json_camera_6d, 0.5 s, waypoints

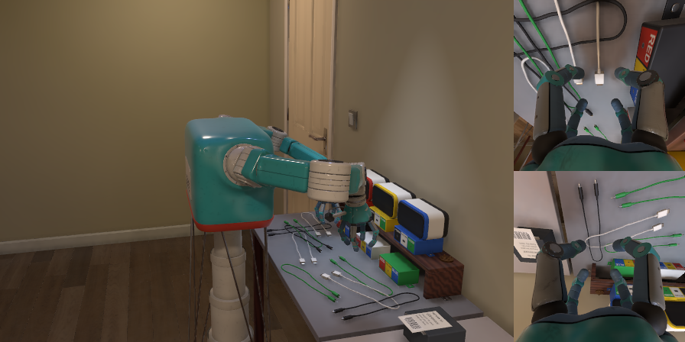R 303 211 1454, 15 94 31, 44 -34 83, 54, tips 0 -34 123, 34 0 123, 0 34 123, -34 0 123. L 296 201 2044, 2 98 17, 61 -15 78, 60, tips 0 37 123, 36 0 123, 0 -36 123, -36 0 123. Base. Camera 816, -1 -96 -27
{"right": {"position": [0.303, 0.211, 1.454], "rotation": [-0.888, -0.013, 0.460, 0.436, -0.344, 0.832], "gripper": 0.054, "thumb": [0.000, -0.034, 0.123], "index": [0.034, 0.000, 0.123], "middle": [0.000, 0.034, 0.123], "ring": [-0.034, 0.000, 0.123]}, "left": {"position": [0.296, 0.201, 2.044], "rotation": [-0.791, -0.093, 0.604, 0.611, -0.147, 0.778], "gripper": 0.060, "thumb": [0.000, 0.037, 0.123], "index": [0.036, 0.000, 0.123], "middle": [0.000, -0.036, 0.123], "ring": [-0.036, 0.000, 0.123]}, "base": [0.000, 0.000, 0.000]}

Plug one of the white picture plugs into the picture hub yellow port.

{"right": {"position": [0.302, 0.211, 1.454], "rotation": [-0.888, -0.012, 0.460, 0.436, -0.344, 0.831], "gripper": 0.054, "thumb": [0.000, -0.034, 0.123], "index": [0.033, 0.000, 0.123], "middle": [0.000, 0.033, 0.123], "ring": [-0.033, 0.000, 0.123]}, "left": {"position": [0.297, 0.214, 2.047], "rotation": [-0.798, -0.091, 0.596, 0.603, -0.153, 0.783], "gripper": 0.059, "thumb": [0.000, 0.036, 0.123], "index": [0.036, 0.000, 0.123], "middle": [0.000, -0.036, 0.123], "ring": [-0.036, 0.000, 0.123]}, "base": [0.000, 0.000, 0.000]}
